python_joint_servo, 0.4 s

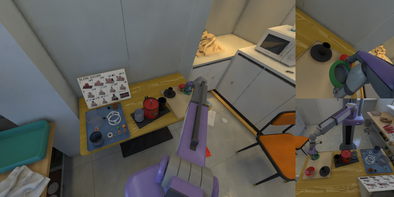R joints 44 80 196 24 -50 -42, 644 -473 879, 0 -1 -100, 98 -22 1, 78, tips 16 2 122, 24 96 122, 6 94 123, -8 28 65, -17 31 56. Torso joints 694. Base. Head -20 49. Camera 29 142 1672, 62 -23 -75, -35 -94 0
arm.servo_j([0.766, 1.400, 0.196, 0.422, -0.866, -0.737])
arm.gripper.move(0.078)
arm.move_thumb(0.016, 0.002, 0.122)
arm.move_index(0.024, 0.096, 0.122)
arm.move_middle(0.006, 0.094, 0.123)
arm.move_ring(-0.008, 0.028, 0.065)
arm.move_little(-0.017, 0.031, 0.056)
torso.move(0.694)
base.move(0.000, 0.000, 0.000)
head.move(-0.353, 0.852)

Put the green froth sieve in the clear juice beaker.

arm.servo_j([0.697, 1.476, 0.139, 0.497, -1.025, -0.902])
arm.gripper.move(0.063)
arm.move_thumb(0.017, 0.029, 0.120)
arm.move_index(0.023, 0.086, 0.123)
arm.move_middle(0.007, 0.079, 0.122)
arm.move_ring(-0.008, 0.028, 0.063)
